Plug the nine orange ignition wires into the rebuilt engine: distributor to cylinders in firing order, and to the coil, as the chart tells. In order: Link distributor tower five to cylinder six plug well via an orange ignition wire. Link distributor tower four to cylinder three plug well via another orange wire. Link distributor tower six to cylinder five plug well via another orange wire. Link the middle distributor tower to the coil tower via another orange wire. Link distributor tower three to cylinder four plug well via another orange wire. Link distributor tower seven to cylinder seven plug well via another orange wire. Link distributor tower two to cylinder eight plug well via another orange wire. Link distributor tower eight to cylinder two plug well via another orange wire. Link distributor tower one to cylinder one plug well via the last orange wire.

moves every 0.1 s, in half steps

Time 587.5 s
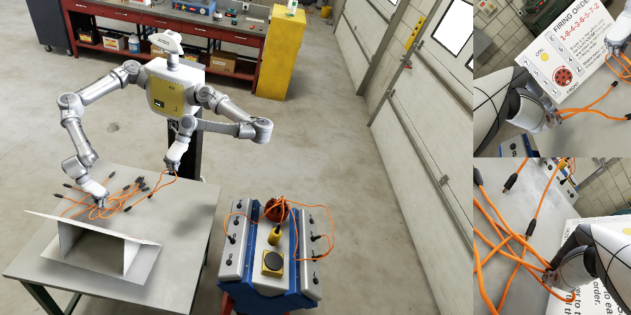C542 R375787455497597477596496474000t517542635i518554635m507548568r488546561e320713548 L456734477500600500537500593000t517456634i518445636m507452568r489453561e553694519

Rt505537481 L515466519t504464481e512468515
Rt505537481 L513466517t504464481e512474513
Rt505537481 L510472516t504464481e506494507
Rt505537481 L509478512t504464481e504516501
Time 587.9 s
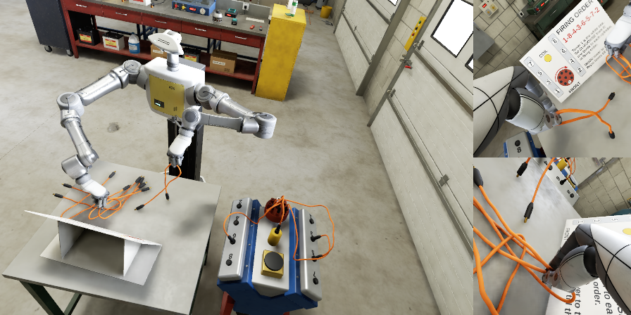C542 R375787455497597477596496474000t517542635i518554635m507548568r488546561e320713548 L459728480500600500537500593000t518456634i518445636m507452568r489453561e555689523

Rt505537481 L506484509t504464481e498530494
Rt505537481 L504490507t504464481e497540490
Rt505537481 L502494506t504464481e494528491
Rt505537481 Lt504464481
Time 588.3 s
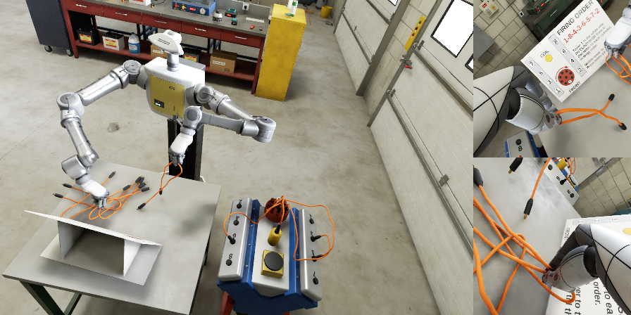C542 R375787455497597477596497474000t517542635i518554635m507548568r488546561e320713548 L460727481500600500537500593000t518456634i518445636m507452568r489453561e556694522

Rt505537481 Lt504464481
Rt505537481 Lt504464481
Rt505537481 Lt504464481
Rt505537481 Lt504464481
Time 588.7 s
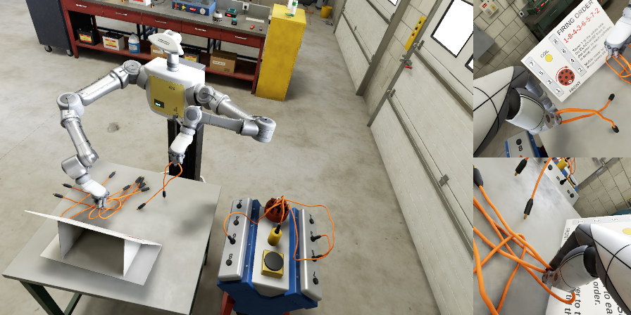C542 R375787455497597477596497474000t517542635i518554635m507548568r488546561e320713548 L460727481500600500537500593000t518456634i518445636m507452568r489453561e555694522

Rt505537481 Lt504464481
Rt505537481 Lt504464481
Rt505537481 Lt504464481
Rt505537481 Lt504464481
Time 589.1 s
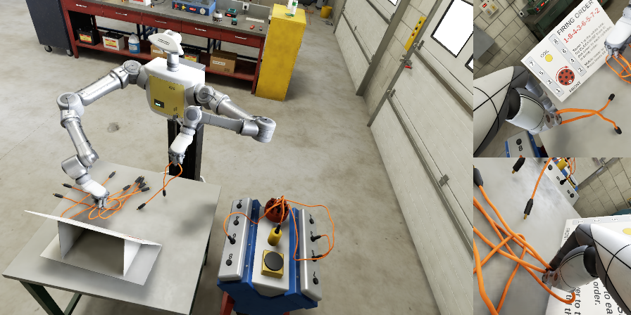C542 R375787455497597477596497474000t517542635i518554635m507548568r488546561e320713548 L460727481500600500537500593000t518456634i518445636m507452568r489453561e555694522

Rt505537481 Lt504464481
Rt505537481 Lt504464481
Rt505537481 Lt504464481
Rt505537481 Lt504464481
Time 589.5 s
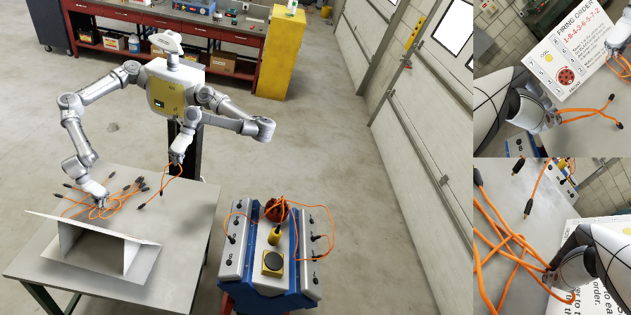C542 R375787455497597477596497474000t517542635i518554635m507548568r488546561e320713548 L460727481500600500537500593000t518456634i518445636m507452568r489453561e555694522

Rt505537481 Lt504464481
Rt505537481 Lt504464481
Rt505537481 Lt504464481
Rt505537481 Lt504464481
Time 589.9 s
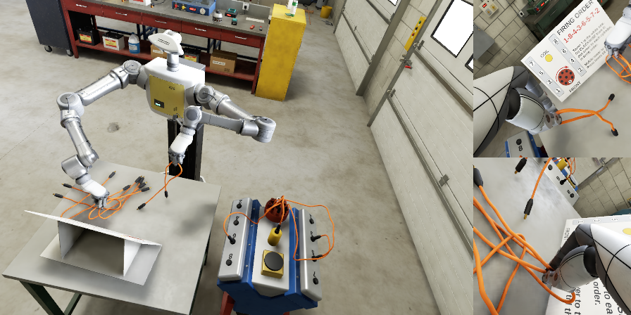C542 R375787455497597477596497474000t517542635i518554635m507548568r488546561e320713548 L460727481500600500537500593000t518456634i518445636m507452568r489453561e555694522

Rt505537481 Lt504464481
Rt505537481 Lt504464481
Rt505537481 Lt504464481
Rt505537481 Lt504464481
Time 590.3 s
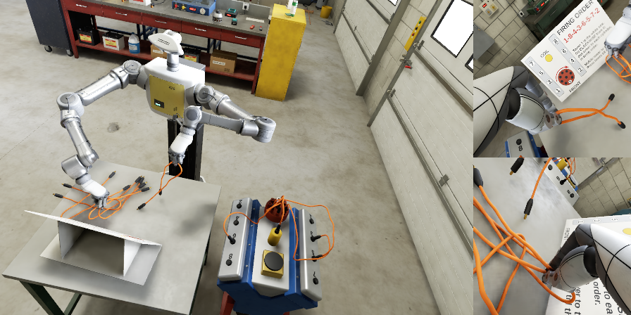C542 R375787455497597477596497474000t517542635i518554635m507548568r488546561e320713548 L460727481500600500537500593000t518456634i518445636m507452568r489453561e555694522

Rt505537481 Lt504464481
Rt505537481 Lt504464481
Rt505537481 Lt504464481
Rt505537481 Lt504464481
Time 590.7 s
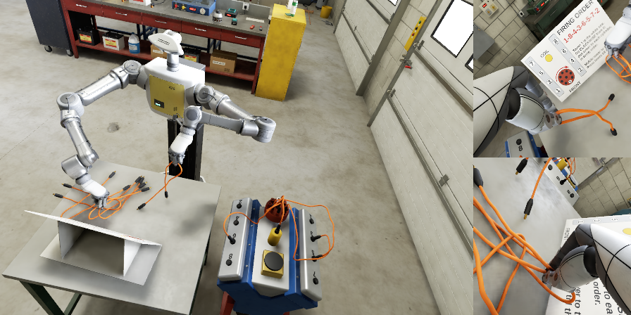C542 R375787455497597477596497474000t517542635i518554635m507548568r488546561e320713548 L460727481500600500537500593000t518456634i518445636m507452568r489453561e555694522

Rt505537481 Lt504464481
Rt505537481 Lt504464481
Rt505537481 Lt504464481
Rt505537481 Lt504464481
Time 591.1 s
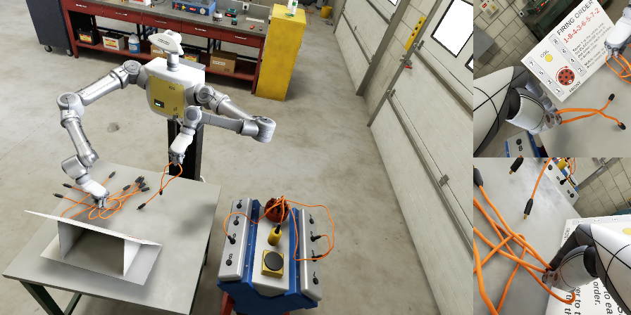C542 R375787455497597477596497474000t517542635i518554635m507548568r488546561e320713548 L460727481500600500537500593000t518456634i518445636m507452568r489453561e555694522

Rt505537481 Lt504464481
Rt505537481 Lt504464481
Rt505537481 Lt504464481
Rt505537481 Lt504464481
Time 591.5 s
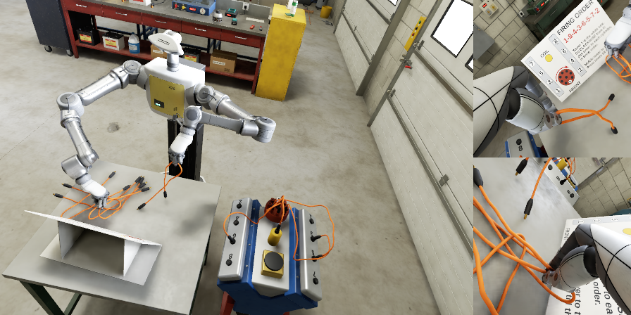C542 R375787455497597477596497474000t517542635i518554635m507548568r488546561e320713548 L460727481500600500537500593000t518456634i518445636m507452568r489453561e555694522

Rt505537481 Lt504464481
Rt505537481 Lt504464481
Rt505537481 Lt504464481i507536479
Rt505537481 Lt504464481
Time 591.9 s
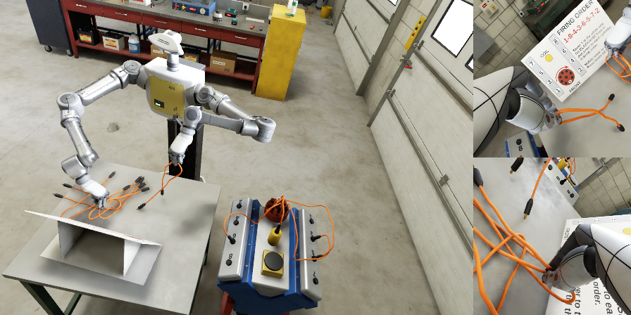C542 R375787455497597477596497474000t517542635i518554635m507548568r488546561e320713548 L460727481500600500537500593000t518456634i518445636m507452568r489453561e555694522

Rt505537481 Lt504464481
Rt505537481 Lt504464481
Rt505537481 Lt504464481
Rt505537481 Lt504464481
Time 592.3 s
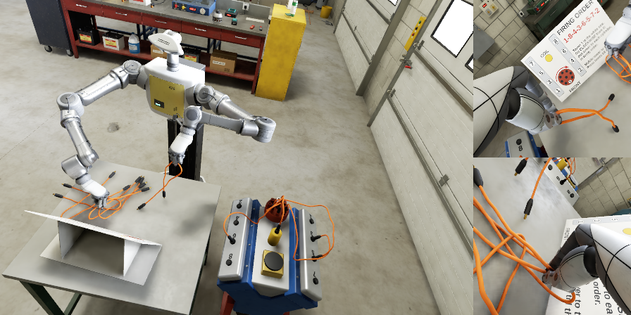C542 R375787455497597477596497474000t517542635i518554635m507548568r488546561e320713548 L460727481500600500537500593000t518456634i518445636m507452568r489453561e555694522

Rt505537481 Lt504464481
Rt505537481 Lt504464481
Rt505537481 Lt504464481
Rt505537481 Lt504464481
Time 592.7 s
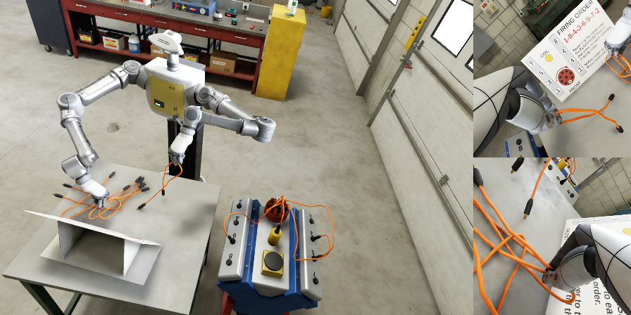C542 R375787455497597477596497474000t517542635i518554635m507548568r488546561e320713548 L460727481500600500537500593000t518456634i518445636m507452568r489453561e555694522

Rt505537481 Lt504464481
Rt505537481 Lt504464481
Rt505537481 Lt504464481
Rt505537481 Lt504464481
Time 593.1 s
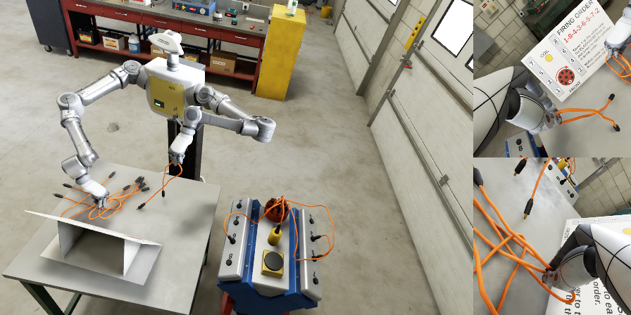C542 R375787455497597477596497474000t517542635i518554635m507548568r488546561e320713548 L460727481500600500537500593000t518456634i518445636m507452568r489453561e555694522

R501498504t505537481 L499496502t504464481
R503498505t505537481 L496492501t504464481
R508498506t505537481 L494484500t504464481
R515500509t505537481e507494496 L493476496t504464481
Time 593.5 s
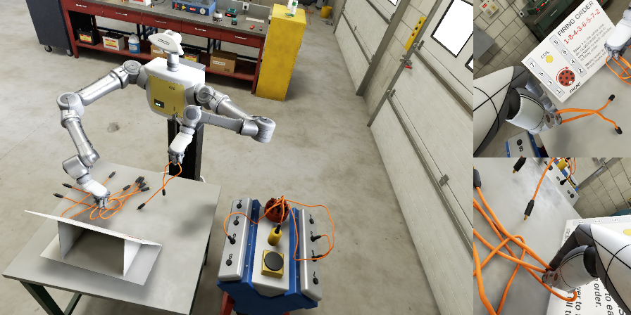C542 R377787455497597477596496474000t517542635i518554635m507548568r488546561e320713548 L459725480500600500537500593000t518456634i518445636m507452568r489453561e555694521

R521502511498500501500t505537481 L490466492t504464481
R528504513t505537481 L487456489t504464481
R533506514t505537481 L484450486t504464481
R535506514t505537481 L481446484t504464481
